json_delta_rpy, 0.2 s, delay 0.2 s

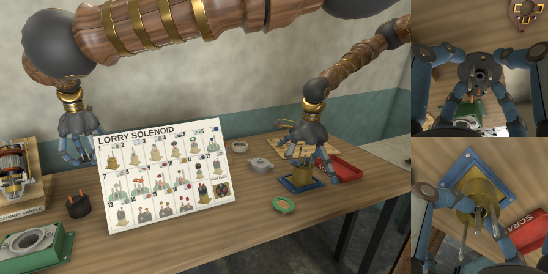R 411 -27 84, 0 0 -100, 2 -100 0, 26, tips 0 -23 163, 145 0 158, 0 23 163, -145 0 159. L 660 733 143, 0 0 -100, 51 -86 0, 65, tips 0 41 178, 41 0 178, 0 -43 179, -43 0 179. Base. Camera -191 553 569, 86 -28 -43, -32 -95 -3

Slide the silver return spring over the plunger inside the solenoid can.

{"right": {"position": {"x": -0.2, "y": -0.6, "z": 25.4}}, "left": {"position": {"x": -2.2, "y": -27.5, "z": 11.5}, "rotation": {"roll": -0.1, "pitch": 0.1, "yaw": 1.0}, "grip": 0.26}}
